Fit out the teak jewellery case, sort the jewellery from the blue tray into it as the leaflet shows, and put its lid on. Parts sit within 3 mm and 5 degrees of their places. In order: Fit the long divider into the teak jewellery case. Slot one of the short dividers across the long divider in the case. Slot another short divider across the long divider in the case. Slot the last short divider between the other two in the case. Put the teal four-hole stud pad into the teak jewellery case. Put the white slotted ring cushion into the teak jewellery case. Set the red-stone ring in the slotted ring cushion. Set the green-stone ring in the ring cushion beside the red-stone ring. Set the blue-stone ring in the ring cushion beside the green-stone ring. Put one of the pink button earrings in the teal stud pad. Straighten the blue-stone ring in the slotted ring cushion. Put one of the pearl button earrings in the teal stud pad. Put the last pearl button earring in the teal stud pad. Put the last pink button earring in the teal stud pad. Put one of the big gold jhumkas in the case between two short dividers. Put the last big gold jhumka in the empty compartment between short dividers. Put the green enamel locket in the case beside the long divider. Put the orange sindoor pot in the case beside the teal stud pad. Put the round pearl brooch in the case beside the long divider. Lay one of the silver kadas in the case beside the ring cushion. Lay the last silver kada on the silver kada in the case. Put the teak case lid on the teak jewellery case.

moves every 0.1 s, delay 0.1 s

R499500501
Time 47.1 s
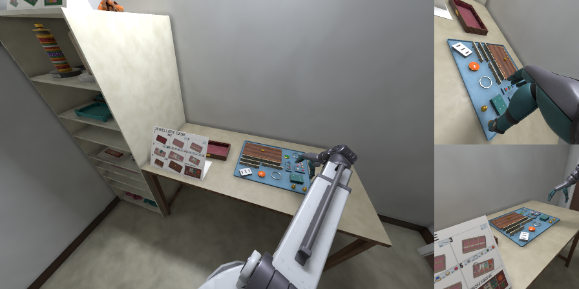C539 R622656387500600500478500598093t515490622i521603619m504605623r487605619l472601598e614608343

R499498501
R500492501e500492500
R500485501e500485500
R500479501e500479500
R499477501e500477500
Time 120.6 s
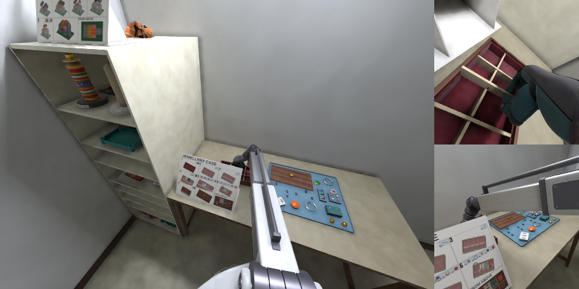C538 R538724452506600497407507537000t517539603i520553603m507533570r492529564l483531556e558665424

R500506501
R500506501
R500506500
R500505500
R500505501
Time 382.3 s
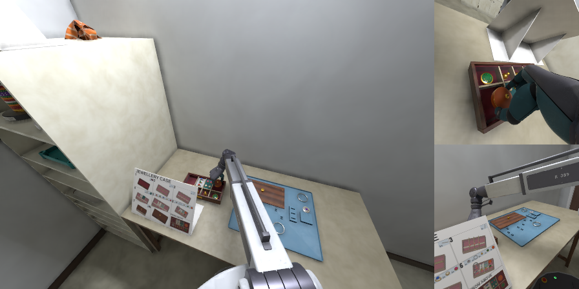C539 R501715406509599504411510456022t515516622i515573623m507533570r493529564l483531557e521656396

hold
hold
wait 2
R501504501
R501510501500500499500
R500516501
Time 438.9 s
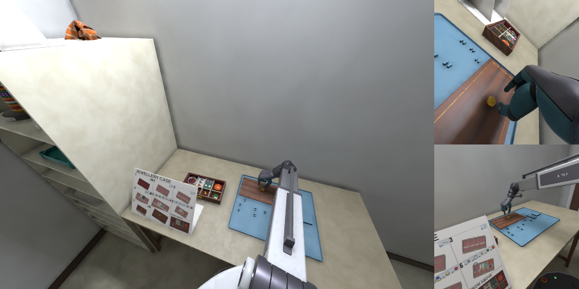C539 R577715403500600500406500533011t515527622i516569623m507537587r492532578l482532570e593658377

R451497509500493500500t500504500i500496499
R448500509500493500500t500504500i500495499
R448500509500494501500t500504500
R447500509500494501500t500504500i500501500
R448500509501493501500t500504500
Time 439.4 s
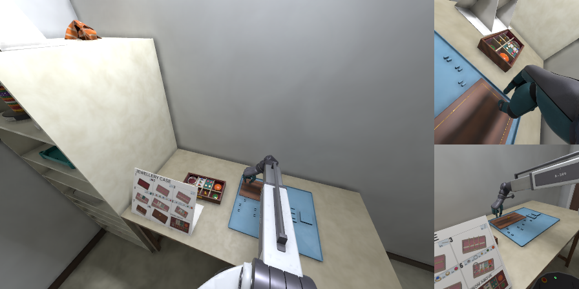C539 R554713407501600500403501523003t515532622i516564622m507537587r492532578l482532570e571656383

R448500509501493501500t500504500
R448500510500493501500i500502501
R448500510500494500500
R448500509500494500500t500503499r500499499
R447500509500493501500t499500500i499501500
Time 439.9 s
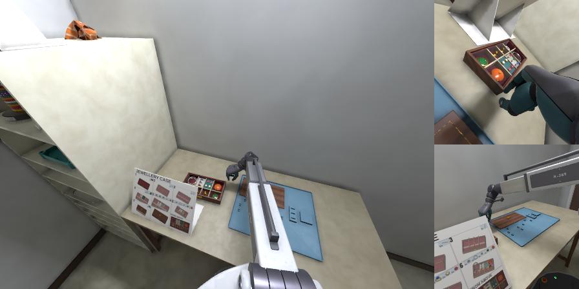C539 R523713413501600500400501509000t516538622i516566623m507537587r492532578l482532570e548656390

R448500509500493501500i500497499
R448500509500493501500i500495499
R449500510501494501500i501497499
R448500510501494501500i500501500
R448499509500493501500
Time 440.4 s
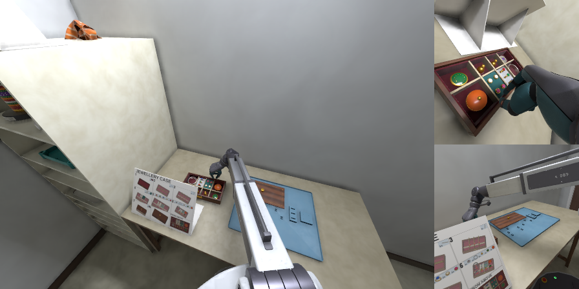C539 R495713418501600500400501496000t515538622i516563622m507537587r492531578l482532570e524656399

R448499509500493501500i499503501
R449500509500493501500
R449500509500494501500t501504499
R450501509500494501500t501509497i501494499m500498497r500499497l501500498
R458504508500495501500t500500501i500498500m499500500r499500500l500500501
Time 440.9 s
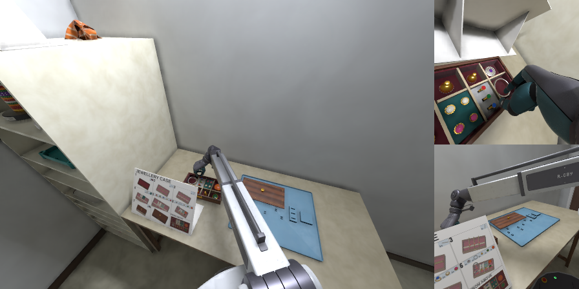C539 R466713422501600500401500483000t515538622i515566623m507537587r492531578l482532570e499656407

R468507506500496501500t500498501i501496500
R481507504501497501500i500501500m500500501r500501501
R491506502t500499500i501497500l501501501
R498503501i501495499
hold
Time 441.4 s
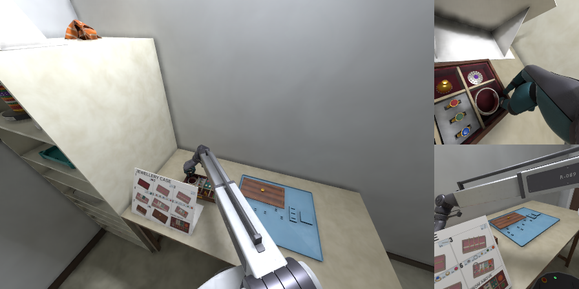C539 R452716425500600500403500477000t515538622i516563622m506537587r491531578l481532571e485659412

Rt500504498i500497499m500500499
Rt500508497i500495499m500499497r500499496l501500498
Rt500499500i500501500m500499500r500499499l501500500
Ri499506501m500500501l500500501
Ri499504501
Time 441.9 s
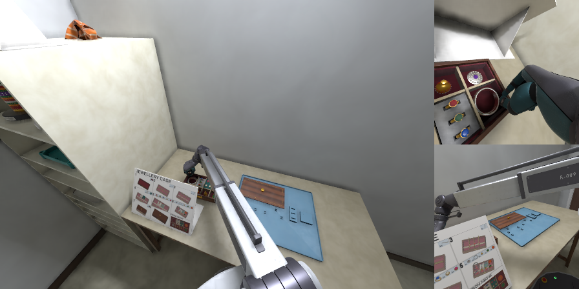C539 R451716425500600500403500477000t516541621i517556621m506536586r492531577l482532569e485660412

Rt500497500i499505501
Rt500502499i500498500m500500499r500500499l501500499
Rt501510497i502491498m500498496r500499496l502499497
Rt501512496i502488497l502499496
Rt501511496i502489497m500498496r500499496l502499496
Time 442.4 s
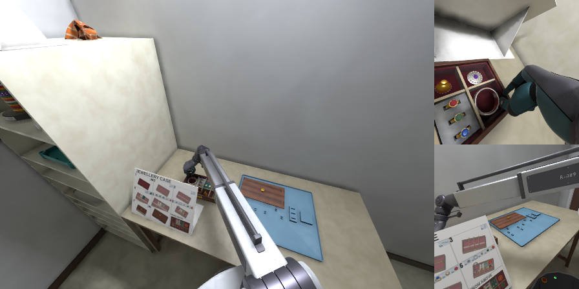C539 R451716425500600500403500477000t516540621i516559622m506536586r492531577l482532569e485660412

Rt499496502i499503501m500501502r500501502l500501502
R501500500l500501502
hold
Rm500500501l500501502
Rl500501502
hold
R502501499
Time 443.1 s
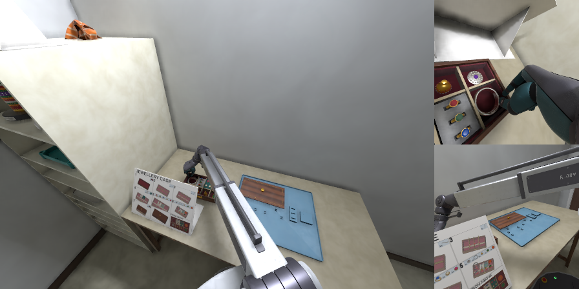C539 R451716425500600500403500477000t515538622i516558621m506536586r492532578l482532570e485660412

R504505497l500500501
R505510496
R505514497500501499500
R504516498
R502515499
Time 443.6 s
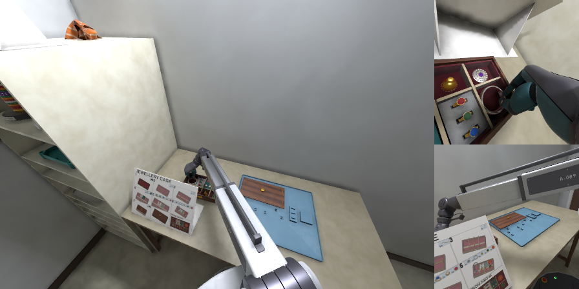C539 R453721424501600500403501478000t515538622i516558621m506536586r492532578l482532570e486663411

R501511500
R500507501
hold
R499501501
R499500501
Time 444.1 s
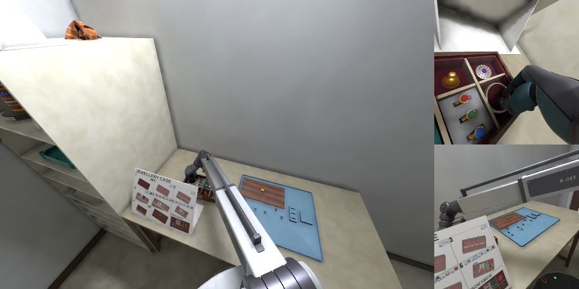C539 R453726423501600500403501478000t515538622i516558621m506536586r492532578l482532570e486668410

R499500501
R499499501
R499499500
R499500500
hold
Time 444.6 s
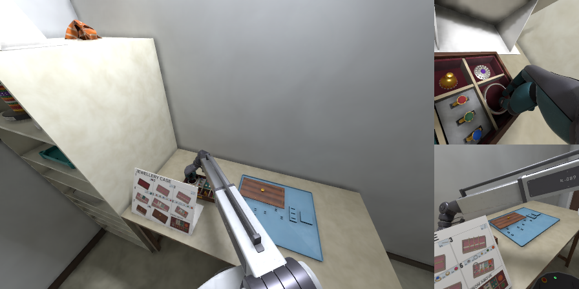C539 R452726424501600500403501478000t515538622i516558621m506536586r492532578l482532570e485668411

R501498501
R502495500
R501490500
R500483501
R499481502
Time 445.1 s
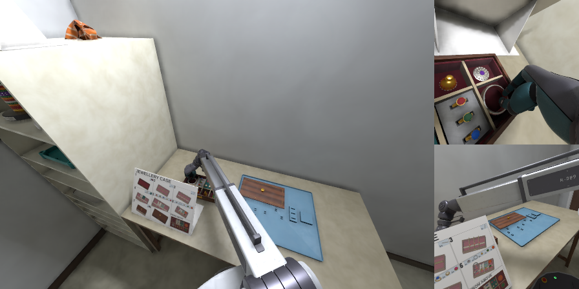C539 R452724423501600500403501478000t515538622i516558621m506536586r492532578l482532570e485666410

R499483504
R499487505
R499494504
hold
hold
